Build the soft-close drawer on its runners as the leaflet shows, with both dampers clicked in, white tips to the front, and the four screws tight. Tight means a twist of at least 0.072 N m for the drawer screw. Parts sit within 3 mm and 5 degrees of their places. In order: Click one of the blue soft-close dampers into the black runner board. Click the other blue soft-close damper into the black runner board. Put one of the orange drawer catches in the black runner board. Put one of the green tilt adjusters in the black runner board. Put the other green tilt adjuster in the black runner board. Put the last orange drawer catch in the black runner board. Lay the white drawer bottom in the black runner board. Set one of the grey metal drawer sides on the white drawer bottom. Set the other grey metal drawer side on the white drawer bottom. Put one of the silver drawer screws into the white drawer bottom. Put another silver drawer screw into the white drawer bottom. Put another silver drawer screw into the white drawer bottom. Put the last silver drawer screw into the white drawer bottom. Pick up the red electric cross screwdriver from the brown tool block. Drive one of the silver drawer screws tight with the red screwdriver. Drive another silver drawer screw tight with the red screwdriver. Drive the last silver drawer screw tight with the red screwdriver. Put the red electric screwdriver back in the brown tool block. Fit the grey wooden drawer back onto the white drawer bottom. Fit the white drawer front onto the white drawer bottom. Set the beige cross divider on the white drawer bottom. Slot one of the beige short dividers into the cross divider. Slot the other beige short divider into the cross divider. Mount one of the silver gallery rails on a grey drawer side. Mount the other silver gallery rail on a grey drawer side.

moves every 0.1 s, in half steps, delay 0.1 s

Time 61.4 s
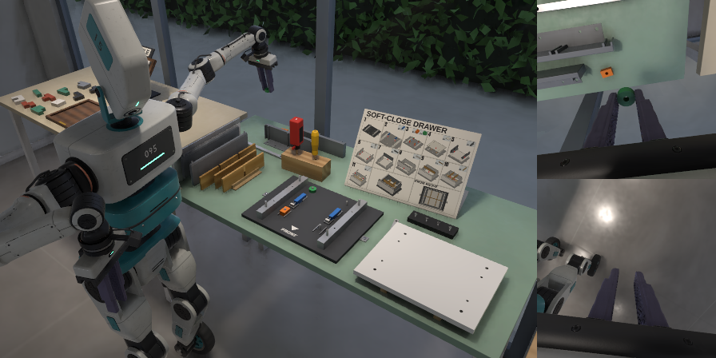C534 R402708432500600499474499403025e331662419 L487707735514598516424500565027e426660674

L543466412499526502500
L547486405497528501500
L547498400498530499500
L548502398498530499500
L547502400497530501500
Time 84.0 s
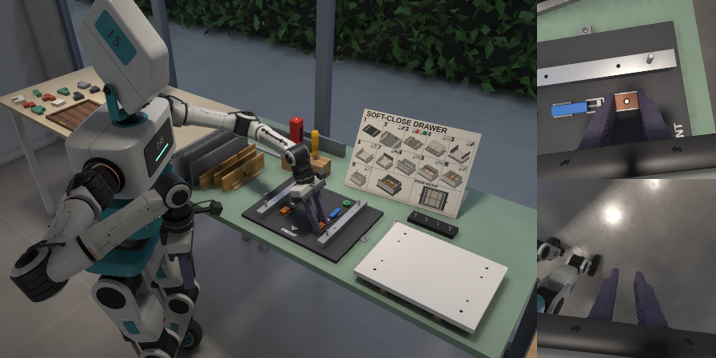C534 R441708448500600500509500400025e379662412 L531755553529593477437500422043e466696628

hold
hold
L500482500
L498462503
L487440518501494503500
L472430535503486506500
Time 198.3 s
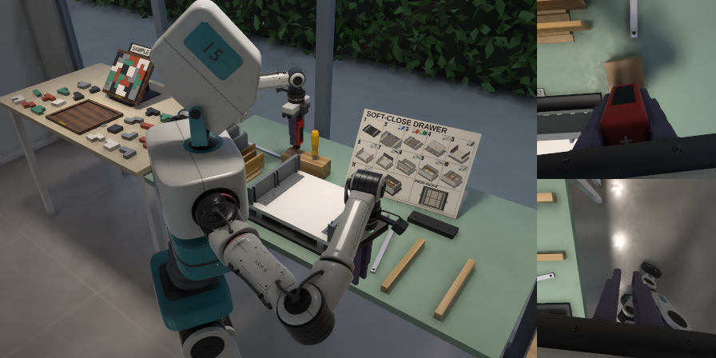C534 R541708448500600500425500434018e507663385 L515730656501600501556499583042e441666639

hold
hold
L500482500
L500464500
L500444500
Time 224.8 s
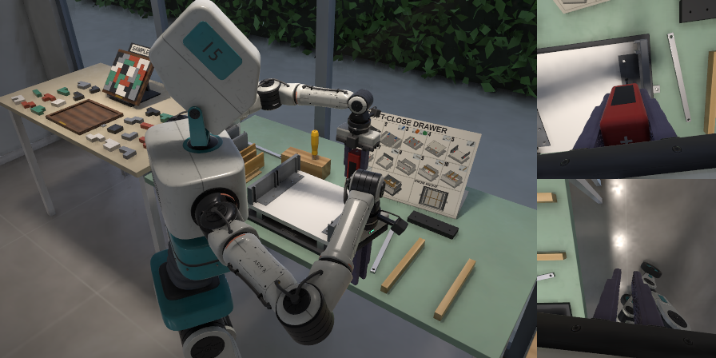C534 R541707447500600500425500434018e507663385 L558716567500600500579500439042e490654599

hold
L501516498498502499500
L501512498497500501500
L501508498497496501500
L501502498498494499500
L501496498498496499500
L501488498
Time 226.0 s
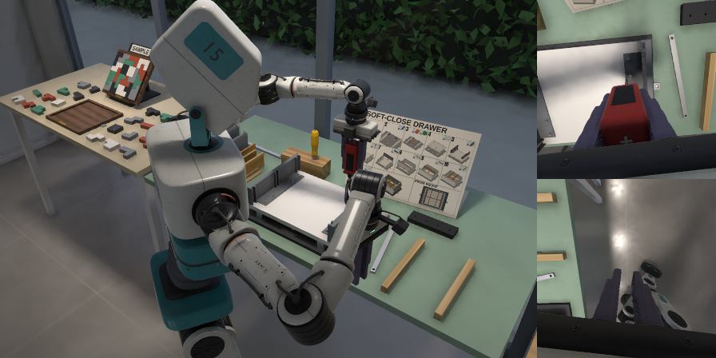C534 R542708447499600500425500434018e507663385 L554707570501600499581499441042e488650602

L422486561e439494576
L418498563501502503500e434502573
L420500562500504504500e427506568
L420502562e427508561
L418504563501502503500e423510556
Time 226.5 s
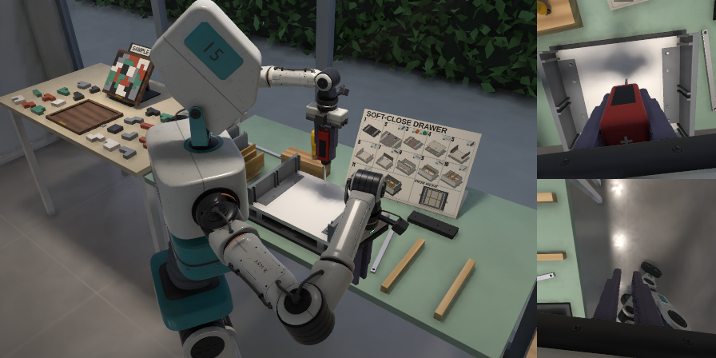C534 R541708448499600500425500434018e507663385 L533705586500600499579499439042e470649622

L418506563e418512552
L421506563501502503500e418514545
L426510559501504503500e420516537
L435516552
L456522535
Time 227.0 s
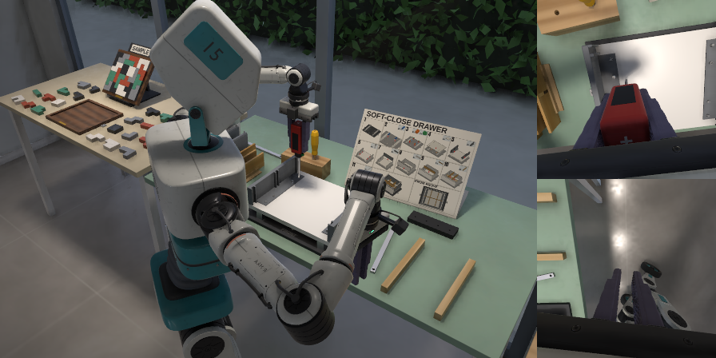C534 R541708448499600500425500434018e507663385 L512708603500600499578500437042e448653635

L475522518
L491514507
hold
hold
hold
L503504502
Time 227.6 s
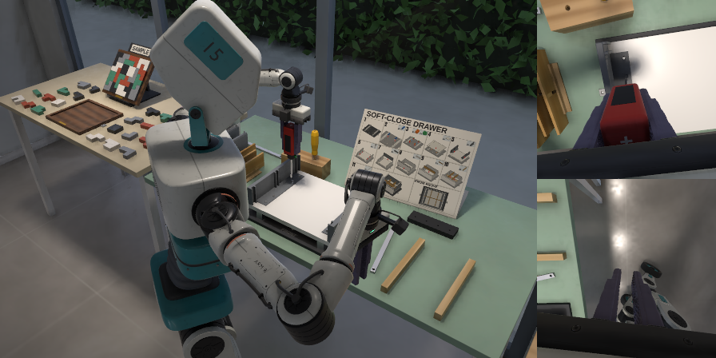C534 R541708448500600500425500434018e507663385 L507712607499600499578500437042e441656638

L505512503499502497500
L503514502
L502512501
L500512500
L499514497
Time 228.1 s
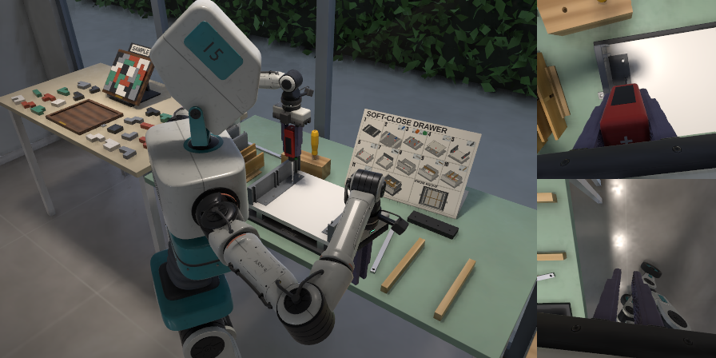C534 R541708448500600500425500434018e507663385 L508714608500600499577499437042e440657638

L501514498
hold
hold
L500516500
hold
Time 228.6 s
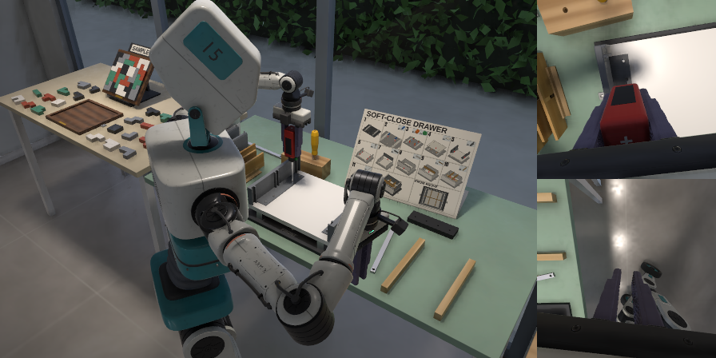C534 R541708447500600500425500434018e507663385 L508715607500600500577500437042e441657638

hold
hold
hold
hold
L500516500
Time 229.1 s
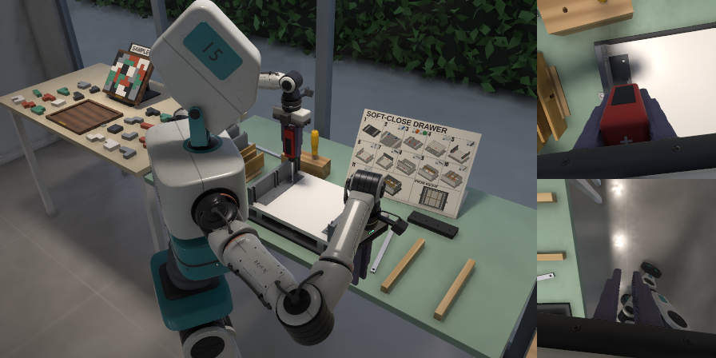C534 R541708447500600500425500434018e507663385 L508715607500600500577500437042e440657638

hold
hold
L501516498
hold
hold
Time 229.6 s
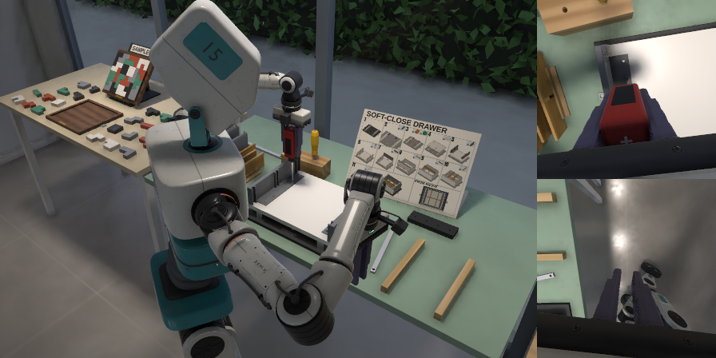C534 R541708447500600500425500434018e507663385 L508715607500600500577500437042e440657638

L500516500
hold
hold
hold
L501516498
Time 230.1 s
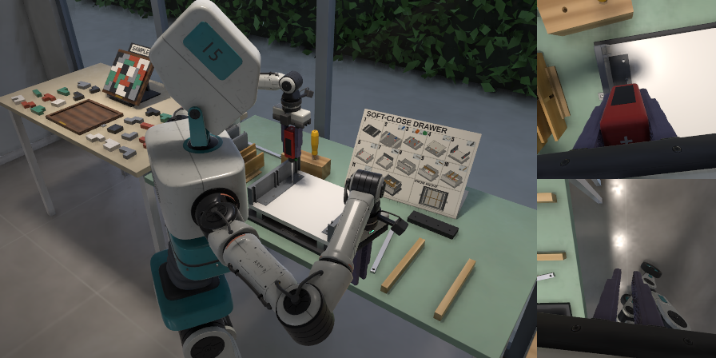C534 R541708447500600500425500434018e507663385 L508715607500600500577500437042e440657638

hold
L500516500
L500516500
hold
hold
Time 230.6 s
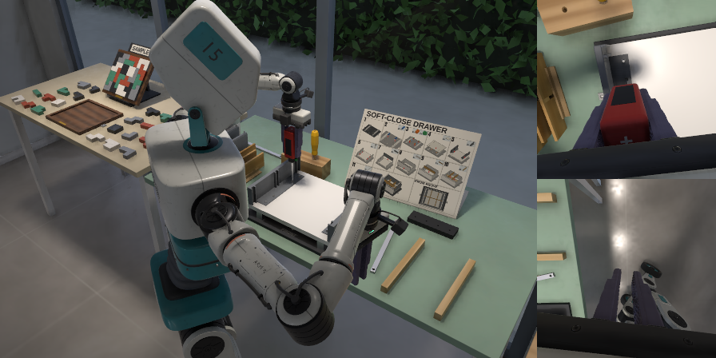C534 R541708447500600500425500434018e507663385 L508715607500600500577500437042e440657638

hold
hold
hold
hold
L500514500
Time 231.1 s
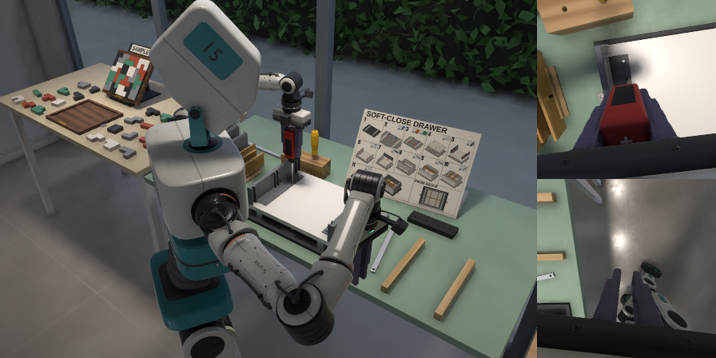C534 R541708447500600500425500434018e507663385 L508716607500600500578500437042e440658639

hold
L501516498
hold
hold
hold
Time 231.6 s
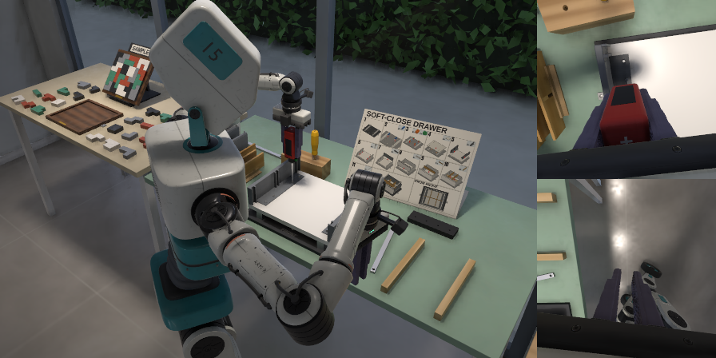C534 R541708447500600500425500434018e507663385 L508716607500600500579500438042e440658639

hold
hold
L500514500497502501500
L500510500497498501500
L500506500498496499500
L499502497498494499500
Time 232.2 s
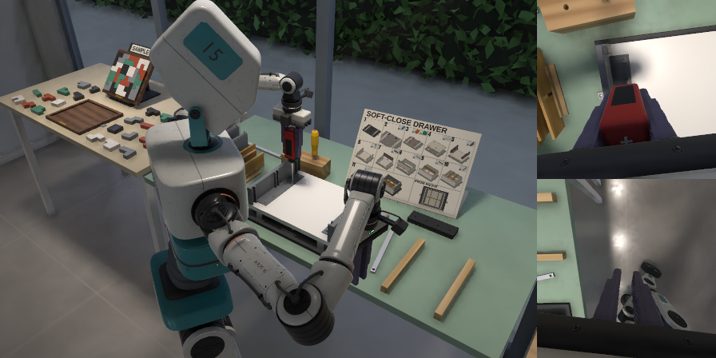C534 R541708447500600500425500434018e507663385 L508716608500600500580500439042e441658638

L499496497
L501486498
L501466498
L499448502500496500500
L499428509500490500500e504468493
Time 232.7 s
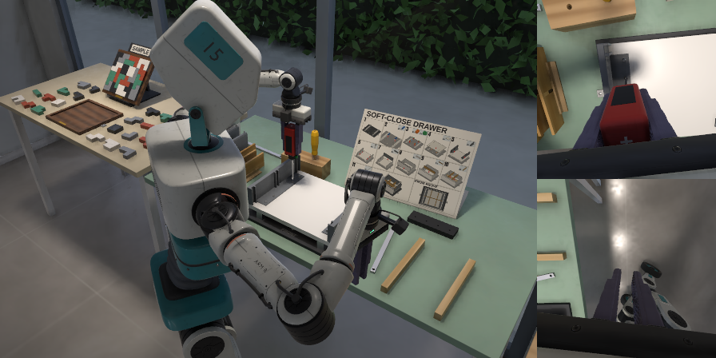C534 R541708448499600500425500434018e507663385 L508711607500600499581499441042e440657638

L503414518500484500500
L506428534500470500500
L508454546500454500500
L508478561500442500500
L509492571502436501500
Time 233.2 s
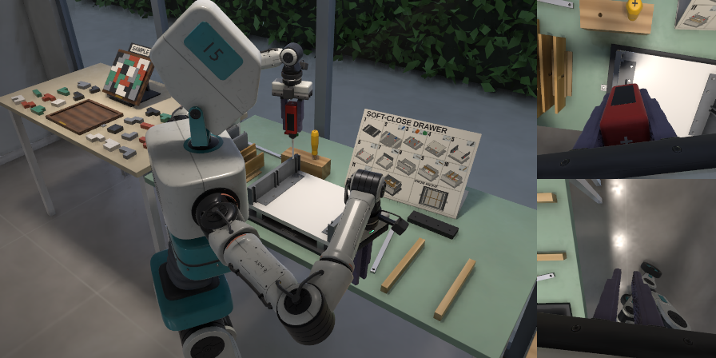C534 R541708448500600500425500434018e507663385 L509694616501600498595499468042e441650637

L510498573502432501500e496494500
L511500572500432500500
L511498572500432500500
L510500573502432501500
L510498573502432501500
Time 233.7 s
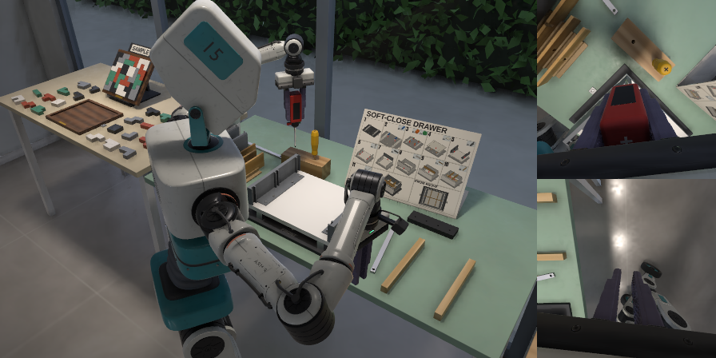C534 R541708448500600500425500434018e507663385 L512694636500600498595500532042e440650637

L509500571503434499500
L509514563503440499500e506500497
L507532555500448500500e510504499
L507556539500462500500e501518503
L505574524503478499500e493526508
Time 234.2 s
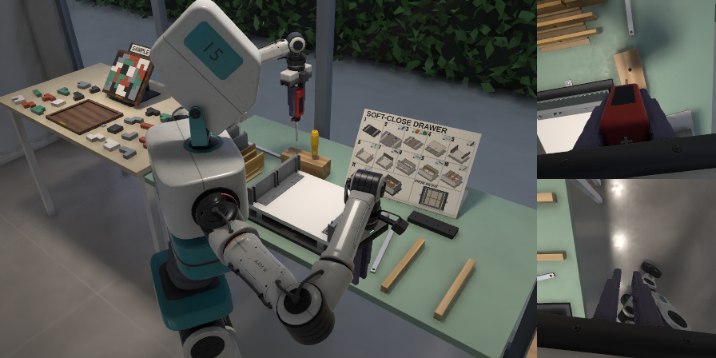C534 R541708448500600500425500434018e507663385 L515699654501600498563501578042e444650636

L500564512503490499500
L501540503
L500518500
hold
hold
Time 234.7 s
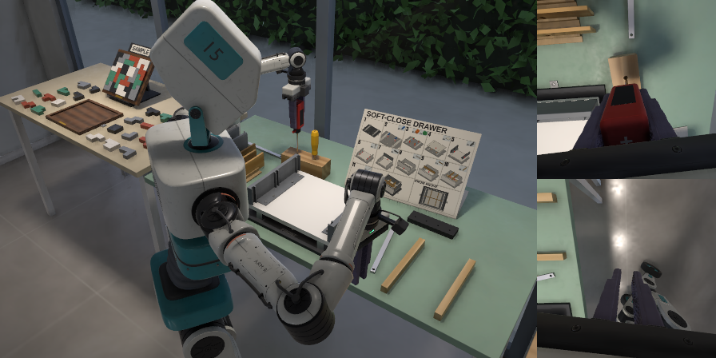C534 R541708448499600500425500434018e507663385 L515712656501600500557500582042e442656638

L501498498
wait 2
L498500499
L497504498
L497508498
L498508499
